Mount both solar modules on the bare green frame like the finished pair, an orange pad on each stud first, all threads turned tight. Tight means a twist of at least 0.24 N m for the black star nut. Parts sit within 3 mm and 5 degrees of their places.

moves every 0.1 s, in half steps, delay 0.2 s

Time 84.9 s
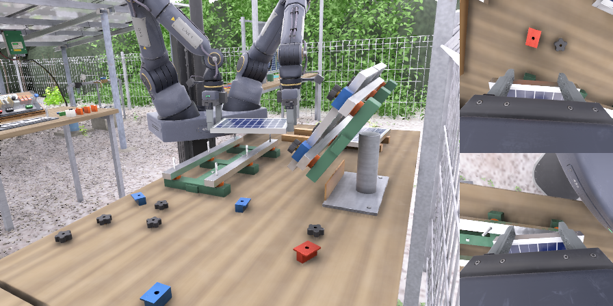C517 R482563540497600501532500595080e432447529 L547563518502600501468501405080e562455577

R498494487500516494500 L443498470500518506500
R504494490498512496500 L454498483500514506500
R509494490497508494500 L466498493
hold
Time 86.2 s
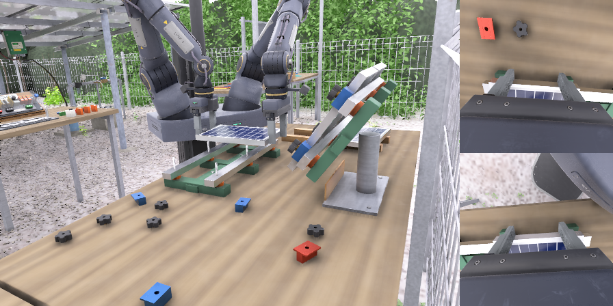C517 R476569537498600501550500587080e430448528 L534569504502600500450501413080e557463563

R517522493 L481528509
R517514493 L481518509
R514506494 L483508509
R511500497 L488504508
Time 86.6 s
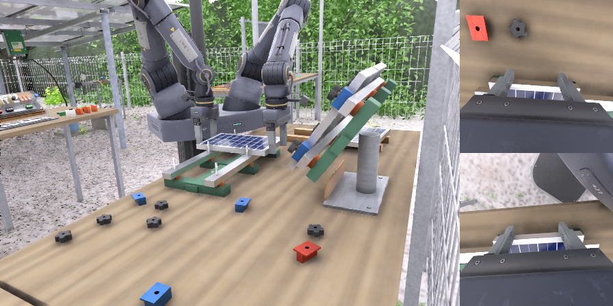C517 R476576537498600501550500587080e437451523 L534577504502600500450501413080e557467560

R508500497 L489502506
R504500498 L493502505
hold
hold
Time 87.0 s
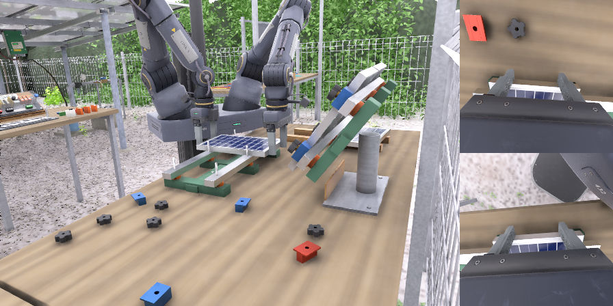C517 R476577537499600500550500587080e438452523 L534577504501600500450500413080e557468559

R500500500 L497502503
R497500503 L500502500
R492498506 L506502497
R489494509500500500470 L511496497
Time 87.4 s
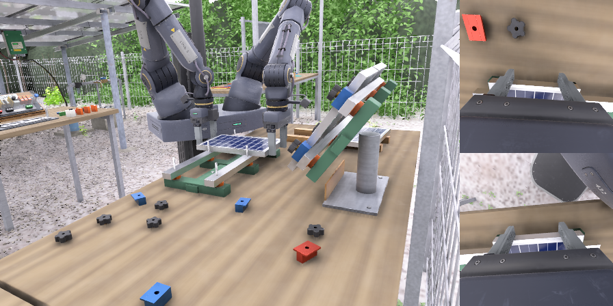C517 R476577537500600500550500587080e437451523 L534577504500600500450501413080e557468559

R492478506 L514482505500498500500
R501458501 L521468516500492500500
R528446499499490501500 L548474543500480500500
R561444495496476502500 L577486564499466499500
